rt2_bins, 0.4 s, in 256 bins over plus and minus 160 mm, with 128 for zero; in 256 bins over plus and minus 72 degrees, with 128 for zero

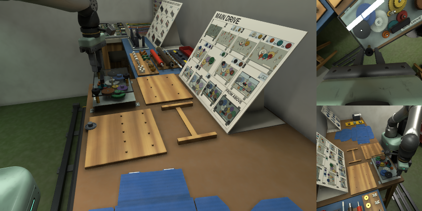R 299 587 83, 0 0 -100, -48 -87 0, 31. Base. Camera 365 -201 362, 19 83 -53, 97 -23 -2

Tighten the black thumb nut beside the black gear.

0 128 128 128 128 128 213 183 128 128 128
